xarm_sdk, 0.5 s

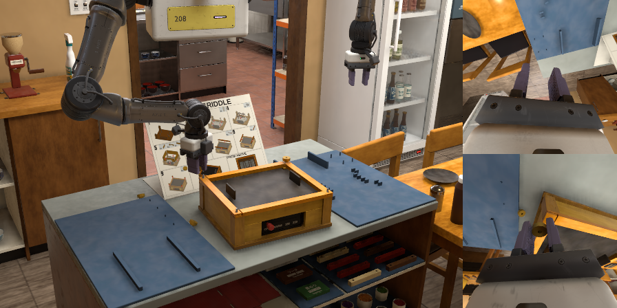R 248 -57 157, 0 0 -100, -61 79 0, 24. L 60 559 335, 1 0 -100, -19 -98 0, 36. Base. Camera 1774 -363 846, -89 24 -38, 26 97 0
right.set_servo_cartesian([247.6, -57.0, 157.1, -180.0, 0.3, -142.5])
right.set_gripper_position(220)
left.set_servo_cartesian([60.4, 559.5, 334.7, -179.9, -0.4, -11.2])
left.set_gripper_position(323)
base.move(0.0, 0.0, 0.0)

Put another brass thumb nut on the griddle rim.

right.set_servo_cartesian([242.0, -38.0, 158.2, -180.0, 0.3, -134.8])
right.set_gripper_position(4)
left.set_servo_cartesian([60.4, 559.4, 334.8, -179.9, -0.4, -11.2])
base.move(0.2, 0.0, 0.0)
